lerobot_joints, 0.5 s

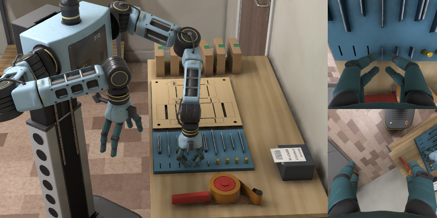R joints 118 60 -102 109 -73 98 138, 437 -256 1168, 0 0 -100, 0 100 0, 112, tips 19 -66 131, 19 66 131, -19 66 131, -19 -66 131. L joints 75 22 -106 81 -102 67 97, 476 80 846, 0 0 -100, 83 56 0, 14, tips 19 15 131, 19 -15 131, -19 -15 131, -19 15 131. Torso joints 782. Base. Camera 1151 -1137 2056, -44 69 -57, 85 53 -2
{"right_j1.pos": 118.0, "right_j2.pos": 60.3, "right_j3.pos": -101.5, "right_j4.pos": 108.7, "right_j5.pos": -72.9, "right_j6.pos": 97.8, "right_j7.pos": 138.2, "right_grip.pos": 100, "right_thumb_x.pos": 18.6, "right_thumb_y.pos": -65.8, "right_thumb_z.pos": 131.2, "right_index_x.pos": 18.6, "right_index_y.pos": 65.7, "right_index_z.pos": 131.2, "right_middle_x.pos": -18.6, "right_middle_y.pos": 65.7, "right_middle_z.pos": 131.2, "right_ring_x.pos": -18.6, "right_ring_y.pos": -65.7, "right_ring_z.pos": 131.2, "left_j1.pos": 74.6, "left_j2.pos": 22.2, "left_j3.pos": -105.8, "left_j4.pos": 80.9, "left_j5.pos": -101.9, "left_j6.pos": 66.7, "left_j7.pos": 97.4, "left_grip.pos": 12, "left_thumb_x.pos": 18.9, "left_thumb_y.pos": 15.1, "left_thumb_z.pos": 130.9, "left_index_x.pos": 18.6, "left_index_y.pos": -14.9, "left_index_z.pos": 131.1, "left_middle_x.pos": -18.6, "left_middle_y.pos": -14.7, "left_middle_z.pos": 130.6, "left_ring_x.pos": -18.6, "left_ring_y.pos": 14.8, "left_ring_z.pos": 130.9, "t1.pos": 781.7, "forward.pos": 0.0, "left.pos": 0.0, "turn_left.pos": 0.0}

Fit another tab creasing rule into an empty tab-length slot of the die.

{"right_j1.pos": 118.0, "right_j2.pos": 60.3, "right_j3.pos": -101.5, "right_j4.pos": 108.7, "right_j5.pos": -72.9, "right_j6.pos": 97.8, "right_j7.pos": 138.2, "right_grip.pos": 100, "right_thumb_x.pos": 18.6, "right_thumb_y.pos": -65.8, "right_thumb_z.pos": 131.2, "right_index_x.pos": 18.6, "right_index_y.pos": 65.7, "right_index_z.pos": 131.2, "right_middle_x.pos": -18.6, "right_middle_y.pos": 65.7, "right_middle_z.pos": 131.2, "right_ring_x.pos": -18.6, "right_ring_y.pos": -65.7, "right_ring_z.pos": 131.2, "left_j1.pos": 73.1, "left_j2.pos": 21.1, "left_j3.pos": -106.2, "left_j4.pos": 78.6, "left_j5.pos": -102.5, "left_j6.pos": 65.5, "left_j7.pos": 96.8, "left_grip.pos": 3, "left_thumb_x.pos": 18.9, "left_thumb_y.pos": 10.1, "left_thumb_z.pos": 130.9, "left_index_x.pos": 18.6, "left_index_y.pos": -9.9, "left_index_z.pos": 131.1, "left_middle_x.pos": -18.6, "left_middle_y.pos": -10.7, "left_middle_z.pos": 130.6, "left_ring_x.pos": -18.6, "left_ring_y.pos": 10.8, "left_ring_z.pos": 130.9, "t1.pos": 781.8, "forward.pos": 0.0, "left.pos": -0.1, "turn_left.pos": 0.0}
